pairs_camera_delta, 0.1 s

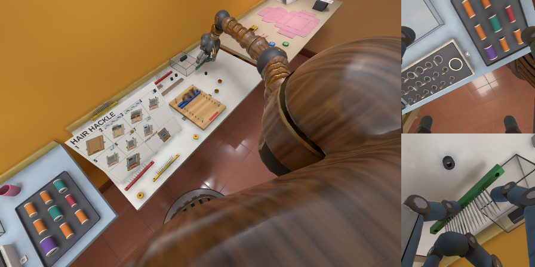R 20 -533 1053, -33 23 92, -74 -66 -10, 0, tips 0 -30 178, 59 0 181, 0 -26 114, -58 0 181. L -726 294 327, 0 48 88, 44 -79 43, 195, tips 0 110 179, 110 0 179, 0 -110 179, -110 0 179. Base. Camera 766, 0 -48 -88

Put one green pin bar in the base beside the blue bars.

R: position x=+0 y=-1 z=+0 rotation rx=+0.0 ry=-0.1 rz=+0.0 thumb thumb_x=+0 thumb_y=+0 thumb_z=+0 index index_x=-11 index_y=+0 index_z=-1 middle middle_x=+0 middle_y=+0 middle_z=+0 ring ring_x=+11 ring_y=+0 ring_z=-1 | L: position x=+0 y=+0 z=+0 | base forward=+0 left=+0 turn_left=+0.0
